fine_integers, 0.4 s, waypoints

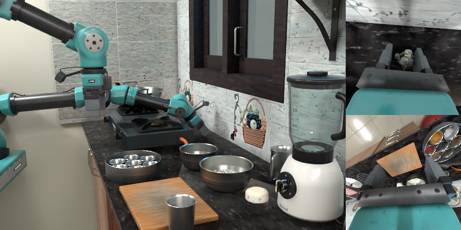R 562 -307 277, 0 0 -100, 0 100 0, 94. L 974 367 26, 64 9 -76, 14 -99 0, 49. Camera 725 -1323 465, 6 98 -20, 100 -6 -2
56203,-30654,27711,1,31416,2,9400,97447,36704,2572,-28950,-2086,-10626,4917

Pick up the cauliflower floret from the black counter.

56203,-30654,27711,1,31416,2,9400,97442,36713,2771,-28935,-2100,-10647,4800
